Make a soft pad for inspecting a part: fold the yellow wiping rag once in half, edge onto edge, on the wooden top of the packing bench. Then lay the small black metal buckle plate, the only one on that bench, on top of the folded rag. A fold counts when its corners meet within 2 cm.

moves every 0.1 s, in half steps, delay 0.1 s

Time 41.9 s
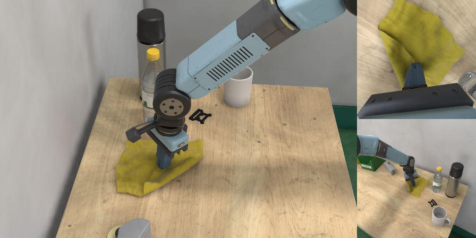C539 R487722485490599512437484576001e578592469

hold
R501500498
hold
hold
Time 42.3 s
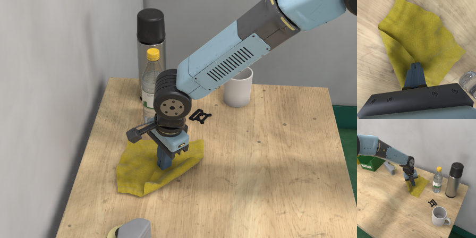C539 R487722485490599512437484576001e578592469

hold
Re501504484
Re501508467
Re502510459
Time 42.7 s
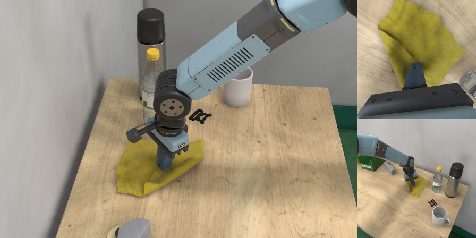C539 R487722485490599512437485576001e578592467

Re502512459
Re502512457
Re500514456
Re500516456
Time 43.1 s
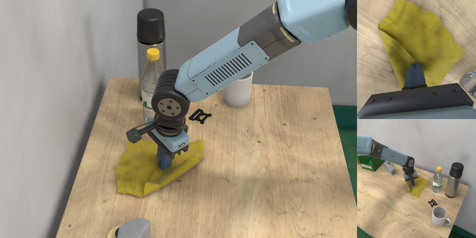C539 R487721485490599512437485576001e578595459

Re500518456
Re500520456
Re501522454
Re501524454
